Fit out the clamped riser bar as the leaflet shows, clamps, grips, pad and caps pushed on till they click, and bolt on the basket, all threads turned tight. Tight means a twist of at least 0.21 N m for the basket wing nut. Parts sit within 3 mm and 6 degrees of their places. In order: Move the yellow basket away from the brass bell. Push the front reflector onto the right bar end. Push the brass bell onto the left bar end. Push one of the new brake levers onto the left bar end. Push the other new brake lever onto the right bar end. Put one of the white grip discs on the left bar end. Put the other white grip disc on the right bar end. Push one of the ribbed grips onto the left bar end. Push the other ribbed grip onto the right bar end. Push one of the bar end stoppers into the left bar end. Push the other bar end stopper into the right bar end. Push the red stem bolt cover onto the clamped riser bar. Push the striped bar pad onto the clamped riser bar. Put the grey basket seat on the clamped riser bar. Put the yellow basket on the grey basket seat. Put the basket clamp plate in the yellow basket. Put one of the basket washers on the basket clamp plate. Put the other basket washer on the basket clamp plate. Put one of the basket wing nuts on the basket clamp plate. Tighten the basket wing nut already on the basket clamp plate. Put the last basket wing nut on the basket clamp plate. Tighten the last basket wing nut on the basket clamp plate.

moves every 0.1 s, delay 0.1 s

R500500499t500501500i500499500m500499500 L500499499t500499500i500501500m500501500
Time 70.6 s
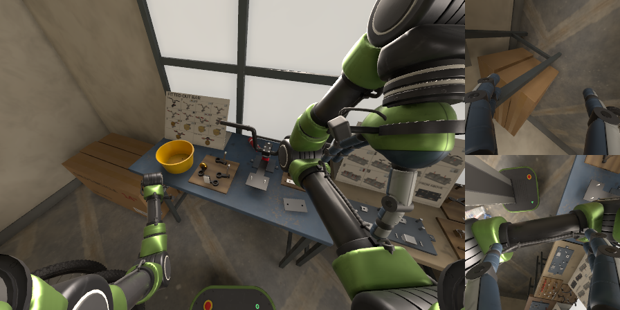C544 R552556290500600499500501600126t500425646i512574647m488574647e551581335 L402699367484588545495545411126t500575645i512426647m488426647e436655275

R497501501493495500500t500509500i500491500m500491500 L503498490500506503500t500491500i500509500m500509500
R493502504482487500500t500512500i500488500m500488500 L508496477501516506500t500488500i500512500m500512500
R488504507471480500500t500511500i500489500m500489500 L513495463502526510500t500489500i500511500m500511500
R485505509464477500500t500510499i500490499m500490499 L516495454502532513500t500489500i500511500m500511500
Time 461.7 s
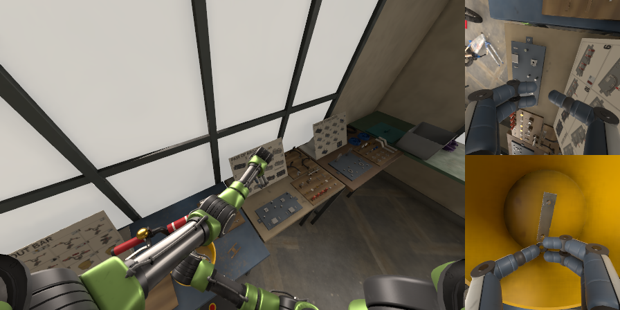C544 R452706291499600500570500429004t500487630i512509631m488509631e544660247 L539684382522595479449529580016t500517630i512484631m488484631e488621307

hold
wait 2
R500506498
R500512498
R500517498
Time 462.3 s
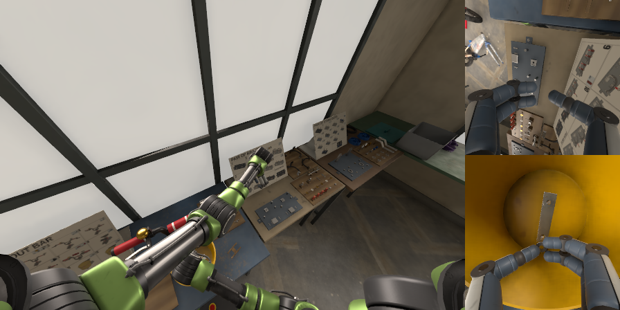C544 R452706291499600500570500429004t500487630i512509631m488509631e544660247 L539684382522595479448529580016t500517630i512484631m488484631e488621307

R499518498500499500500
R499514498
hold
hold
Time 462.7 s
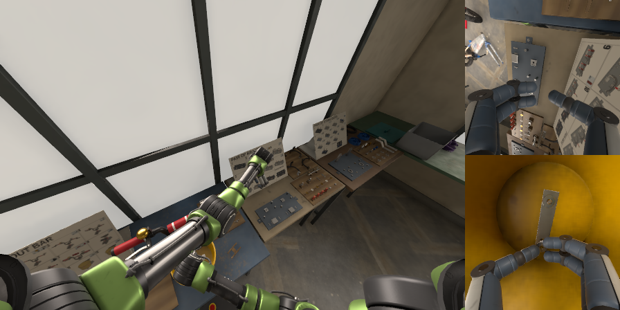C544 R452711291499600500571500429004t500487630i512509631m488509631e544660247 L539684382522595479448529580016t500517630i512484631m488484631e488621307

hold
hold
R501500500
hold
R501503500
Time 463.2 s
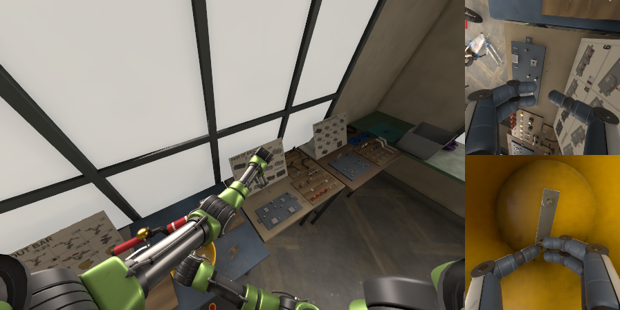C544 R452712291499600500571500429004t500487630i512509631m488509631e544660247 L539684382522595479448529580016t500517630i512484631m488484631e488621307

R500505500
R500506499
hold
R500503499
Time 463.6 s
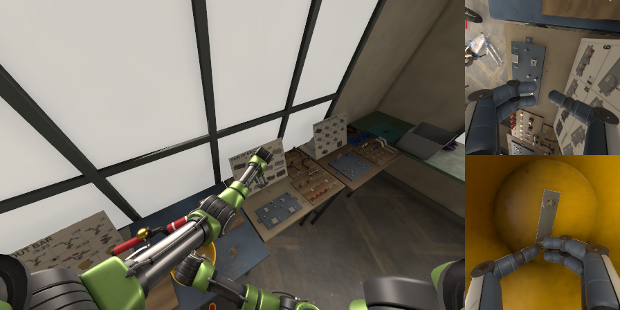C544 R452713291499600500571500429004t500487630i512509631m488508631e544660247 L539684382522595479448529580016t500517630i512484631m488484631e488621307

hold
hold
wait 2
R500503499
R500506499
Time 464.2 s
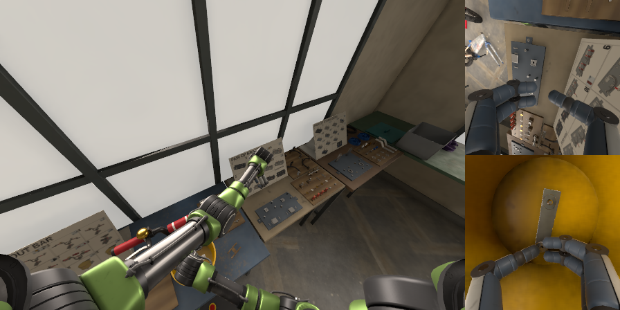C544 R452714291499600500571500429004t500487630i512509630m488508631e545660247 L539684382522595479448529580016t500517630i512484631m488484631e488621307

R500506499
hold
hold
hold
